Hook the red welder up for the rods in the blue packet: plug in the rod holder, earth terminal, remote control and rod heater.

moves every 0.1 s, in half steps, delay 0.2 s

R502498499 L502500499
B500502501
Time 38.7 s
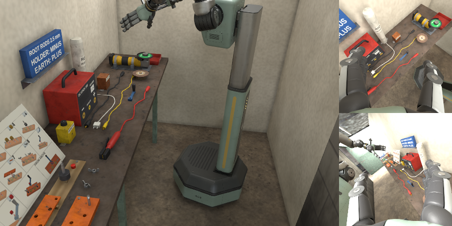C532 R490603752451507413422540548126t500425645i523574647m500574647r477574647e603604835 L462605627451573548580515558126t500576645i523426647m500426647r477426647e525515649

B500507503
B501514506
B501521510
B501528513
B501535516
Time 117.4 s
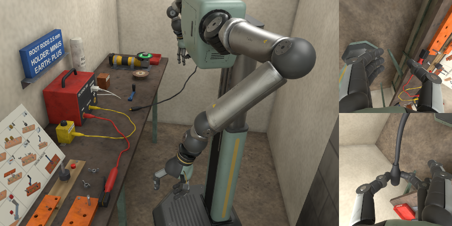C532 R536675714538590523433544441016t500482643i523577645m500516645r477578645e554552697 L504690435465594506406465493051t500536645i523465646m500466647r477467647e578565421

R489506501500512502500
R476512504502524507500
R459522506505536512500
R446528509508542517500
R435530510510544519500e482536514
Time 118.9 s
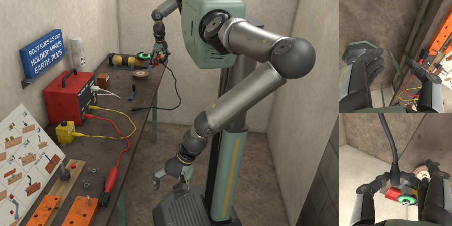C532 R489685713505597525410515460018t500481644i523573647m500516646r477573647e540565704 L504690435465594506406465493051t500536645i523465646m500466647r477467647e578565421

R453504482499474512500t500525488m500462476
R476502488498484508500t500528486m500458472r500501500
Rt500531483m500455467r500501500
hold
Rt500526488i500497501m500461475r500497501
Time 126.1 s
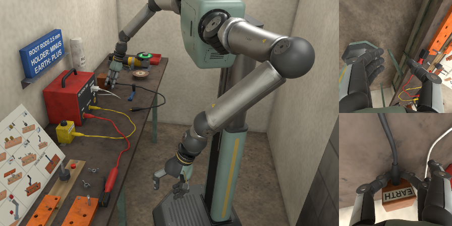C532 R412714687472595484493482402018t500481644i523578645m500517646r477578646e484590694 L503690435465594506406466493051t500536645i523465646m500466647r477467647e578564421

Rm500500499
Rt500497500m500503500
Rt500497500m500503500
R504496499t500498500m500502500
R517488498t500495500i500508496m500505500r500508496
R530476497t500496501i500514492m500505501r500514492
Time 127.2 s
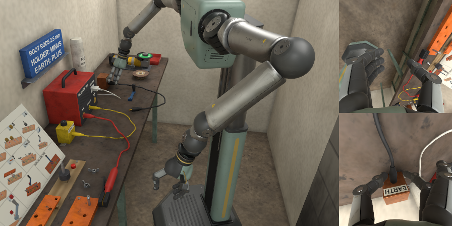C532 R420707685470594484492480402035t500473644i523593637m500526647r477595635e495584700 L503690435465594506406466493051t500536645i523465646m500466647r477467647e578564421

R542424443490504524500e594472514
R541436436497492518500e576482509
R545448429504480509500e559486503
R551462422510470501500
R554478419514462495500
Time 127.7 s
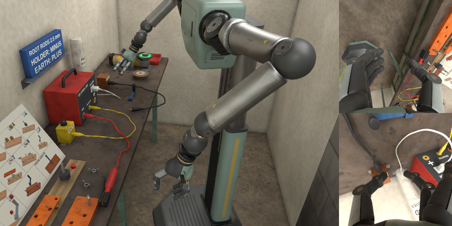C532 R431687671449583478492470405036t500472645i523602629m500526647r477603629e521576705 L504690435465594506406465493051t500536645i523465646m500466647r477467647e578565421

R554488417515456489500
R553496416516452488500
R552508418515452489500
R552522420512456493500
R550538426504466499500
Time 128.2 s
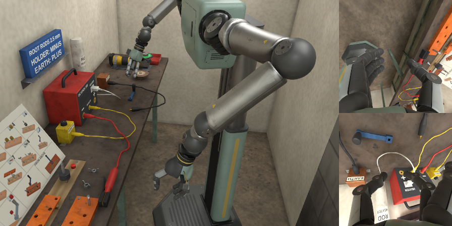C532 R445681649463589473526481405036t500472645i523602629m500526647r477602629e522574705 L504690435465594506406465493051t500536645i523465646m500466647r477467647e578565421

R549552430499476506500
R542560441494490515500
R538566450488500522500
R530564462485508525500
R524560471486512529500
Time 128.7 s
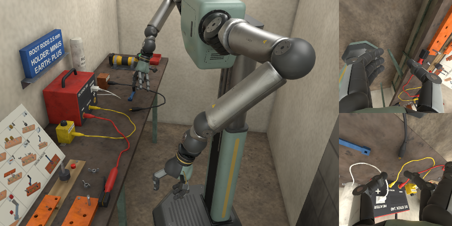C532 R458693629468589467551487415036t500472645i523602629m500526647r477602629e509579704 L503690435465594506406466493051t500536645i523465646m500466647r477467647e578565421

R517554475486514529500e452586471
R509548482487516528500e467594469
R501538490488514524500
R497524497494508515500
hold
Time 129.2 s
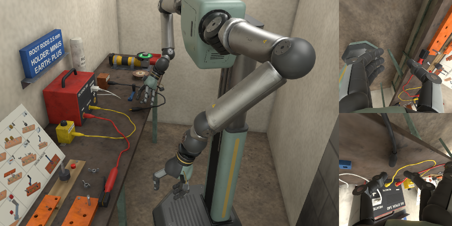C532 R463708620445574461546487412036t500472645i523602629m500526647r477602629e497598698 L503690435465594506406466493051t500536645i523465646m500466647r477467647e578565421

hold
hold
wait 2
R500498502
hold
hold
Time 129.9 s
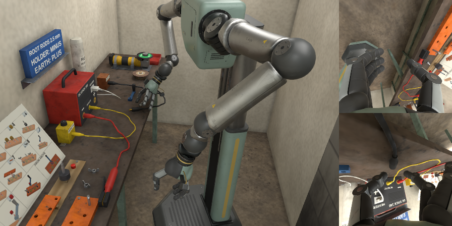C532 R462711619439569461543488411036t500472645i523602629m500526647r477602629e496605695 L503690435465594506406466493051t500536645i523465646m500466647r477467647e578565421

hold
R497518495498500501500
R494538492
R490542491
R491532494
R495518497
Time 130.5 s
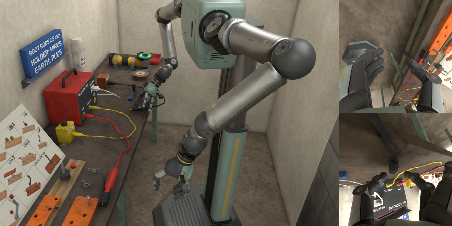C532 R461716618439569460543487411036t500472645i523602629m500526647r477602629e494608693 L504690435465594506406466493051t500536645i523465646m500466647r477467647e578565421

hold
hold
Rt500501500m500498500
Rt500504500m500494500
Rt500508500m500491500
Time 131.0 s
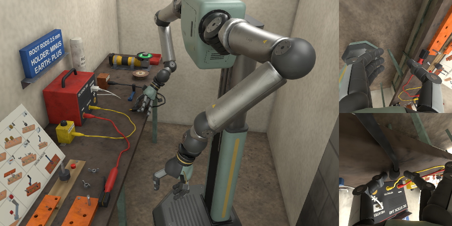C532 R460720617439569460543487411036t500472645i523602629m500526647r477602629e493612691 L504690435465594506406465493051t500536645i523465646m500466647r477467647e578565421

Rt500510501m500489500
Rt500509501m500495500
Rt500504500
Rt500513494i500498502m500478490r500499501
Rt500525487i500496504m500459476r500496504
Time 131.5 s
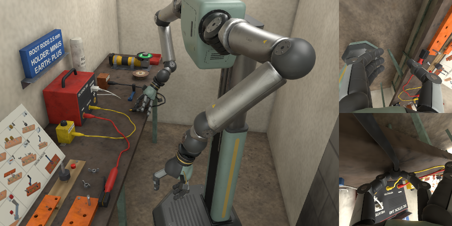C532 R459720617439569461543487411020t500480646i523602629m500518647r477602629e493611691 L503690435465594506406466493051t500536645i523465646m500466647r477467647e578565421

Rt500530482i500494505m500453467r500493506
Ri500494505m500455468r500493506
Rt500531483i500494505m500454468r500493505
Rt500531482i500493505m500452466r500493505
Rt500532482i500493505m500451464
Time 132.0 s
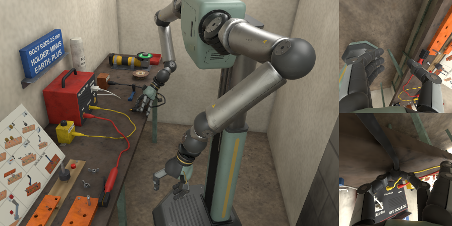C532 R459720617439569461543487411016t500483644i523596635m500516646r477596635e493611691 L503690435465594506406466493051t500536645i523465646m500466647r477467647e578565421

Ri500494504r500493504
Ri500494504
Rr500495503
R501490502r500495503
R500476502500502498500
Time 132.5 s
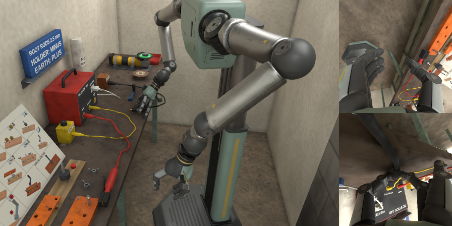C532 R459720617439569460543487411016t500483644i523587641m500516646r477586641e493611691 L503690435465594506406466493051t500536645i523465646m500466647r477467647e578565421

R487454501503516486500
R472436503505530474500
R442450508497538481500
R418478514485540494500
R414502515474536512500
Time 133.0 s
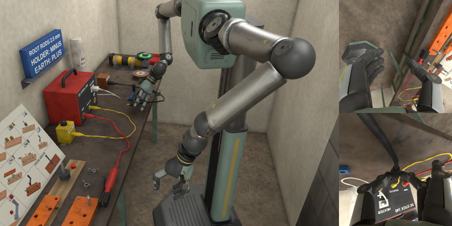C532 R455710618442576471528484405016t500483644i523585642m500516646r477582644e494603695 L504690435465594506406465493051t500536645i523465646m500466647r477467647e578565421

R421508517471528525500e482542475
R436510515478516521500
R443508512489508512500
R444508508
R446508509m500452465
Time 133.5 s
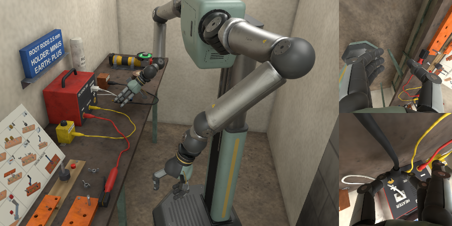C532 R433710622427563473506466406016t500483644i523585642m500516646r477582644e490607692 L503690435465594506406466493051t500536645i523465646m500466647r477467647e578564421

R444508508
R446506509
R457506507
R467504508
R484500504
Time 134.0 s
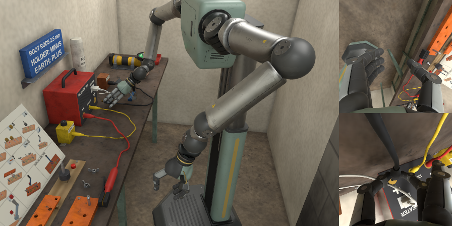C532 R418713624426562473506466406016t500483644i523585642m500516646r477582644e486608689 L503690435465594506406466493051t500536645i523465646m500466647r477467647e578565421

R496498501
hold
R502498500
R502498500500502500500
R493494502497508495500
R485490502496512491500
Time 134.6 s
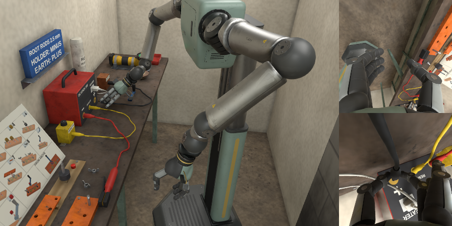C532 R414713624426562473506466406016t500483644i523585642m500516646r477582644e485608688 L504690435465594506406466493051t500536645i523465646m500466647r477467647e578564421

R483490504498510493500
R483494504
R482498508498496500500e488492497
R479498509498492500500
R480496507500492498500
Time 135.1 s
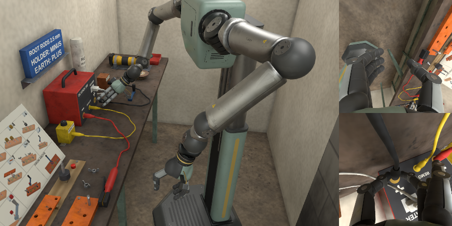C532 R411712625428565476498464407016t500483644i523585642m500516646r477582644e484607688 L504690435465594506406466493051t500536645i523465646m500466647r477467647e578565421

R482496506500494498500
R482494506499494498500
R482494506499496498500
R480492505
R477492502
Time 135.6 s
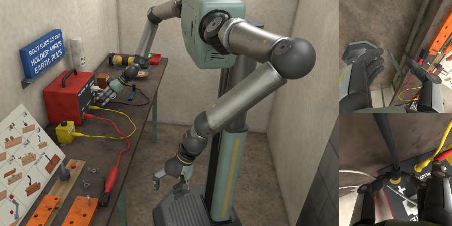C532 R408713626429565471506464407016t500483644i523585642m500516646r477582644e483606688 L504690435465594506406465493051t500536645i523465646m500466647r477467647e578565421

R468494504499502498500
R460494504
R451492504
R441490505t500532481m500450463
R436490506t500533480m500450462
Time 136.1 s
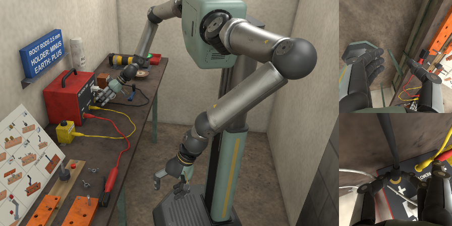C532 R407713626430565469508464407016t500483644i523585642m500517646r477582643e482606688 L504690435465593506406465493051t500536645i523465646m500466647r477467647e578565421

R430488507t500533480m500448460
R430488507
R438488507
R470488503
R502488500
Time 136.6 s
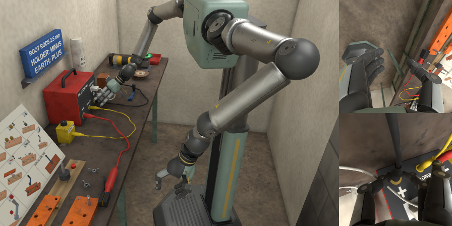C532 R405713626431566469508465407015t500485642i523585642m500518646r477582644e481606687 L505690435465593506407465493051t500536645i523465646m500466647r477467647e578565421

R511492499
hold
hold
hold
hold
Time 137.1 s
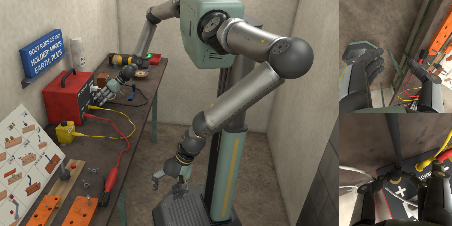C532 R405713626429564470507465407016t500485643i523585642m500518646r477582644e482606688 L503690435465594506406466493051t500536645i523465646m500466647r477467647e578565421

R500494500
hold
Ri500501499
R498498500500500500500t500524488i500505497m500457473r500505497
R496500501502500500500t500506498i500509494m500482492r500511493
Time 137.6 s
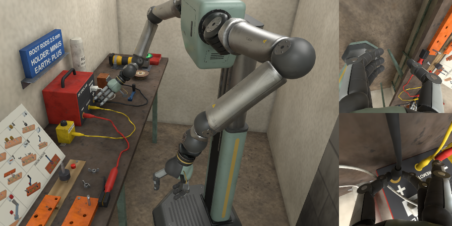C532 R406712626429564470507464407016t500485643i523585642m500518646r477581644e483606688 L504690435465594506406466493051t500536645i523465646m500466647r477467647e578565421

Rt500492502i500510493m500503500r500519487
R496498501t500490502i500512490m500507500r500517487
Rt500490502i500511491m500507500r500514488
Rt500491501m500506500r500509491
Rt500493501m500502500r500509491
